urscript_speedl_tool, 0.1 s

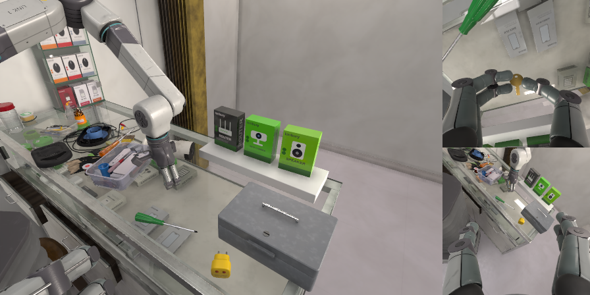R -149 174 68, 9 51 85, 90 -42 15, 126, tips 0 -75 146, 12 74 147, -12 74 147. L -163 478 578, 5 100 6, -54 -2 84, 13, tips 0 17 130, 12 -13 130, -12 -13 130. Camera 539, 0 52 85, 100 0 0

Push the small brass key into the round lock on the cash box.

speedl(in_tool([0.000, 0.000, 0.000, 0.00, 0.00, 0.00]), a=5) # right
rq_move(0) # right
set_thumb([0.000, 0.000, 0.000]) # right
set_index([0.000, 0.000, 0.000]) # right
set_middle([0.000, 0.000, 0.000]) # right
speedl(in_tool([-0.056, -0.060, -0.168, -0.21, -0.30, 1.19]), a=5) # left
rq_move(255) # left
set_thumb([0.000, 0.000, 0.000]) # left
set_index([0.000, 0.000, 0.000]) # left
set_middle([0.000, 0.000, 0.000]) # left
